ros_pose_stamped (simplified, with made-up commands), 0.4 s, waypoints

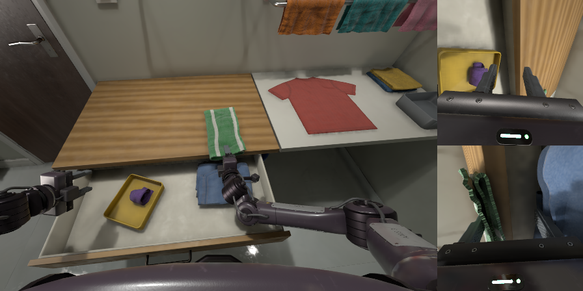R 555 -32 756, 91 9 -40, -40 -4 -92, 82. L 391 428 858, 70 -8 -71, 70 -8 71, 45. Base. Head 0 52. Camera 128 2 1384, 61 0 -79, 0 -100 0
right_pose: {position: {x: 0.5553, y: -0.0316, z: 0.7558}, orientation: {x: -0.620, y: 0.561, z: -0.369, w: 0.405}}
right_gripper: {position: 0.0825}
left_pose: {position: {x: 0.3910, y: 0.4282, z: 0.8581}, orientation: {x: 0.689, y: 0.616, z: 0.254, w: 0.286}}
left_gripper: {position: 0.0455}
base: {forward: 0.0000, left: 0.0000, turn_left: 0.000}
head: {pan: 0.002, tilt: 0.907}

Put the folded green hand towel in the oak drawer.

right_pose: {position: {x: 0.5352, y: -0.0344, z: 0.7538}, orientation: {x: -0.615, y: 0.555, z: -0.377, w: 0.414}}
right_gripper: {position: 0.0820}
left_pose: {position: {x: 0.3911, y: 0.4284, z: 0.8580}, orientation: {x: 0.689, y: 0.616, z: 0.255, w: 0.286}}
base: {forward: -0.0001, left: 0.0000, turn_left: 0.000}
head: {pan: 0.002, tilt: 0.905}
